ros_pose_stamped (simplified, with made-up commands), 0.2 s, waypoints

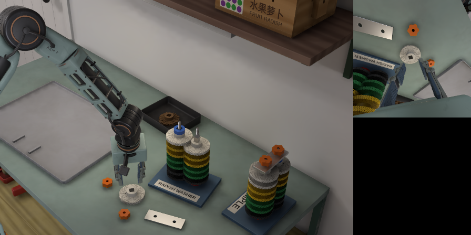R 513 -61 78, 16 22 -96, -82 57 0, 45. Base. Camera -165 -939 1116, 57 57 -59, 71 -70 0
pose: {position: {x: 0.5126, y: -0.0613, z: 0.0785}, orientation: {x: -0.462, y: 0.876, z: 0.062, w: 0.122}}
gripper: {position: 0.0455}
base: {forward: 0.0000, left: 0.0000, turn_left: 0.000}

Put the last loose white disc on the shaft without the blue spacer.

pose: {position: {x: 0.5126, y: -0.0613, z: 0.0685}, orientation: {x: -0.465, y: 0.875, z: 0.062, w: 0.122}}
base: {forward: 0.0000, left: -0.0001, turn_left: 0.000}
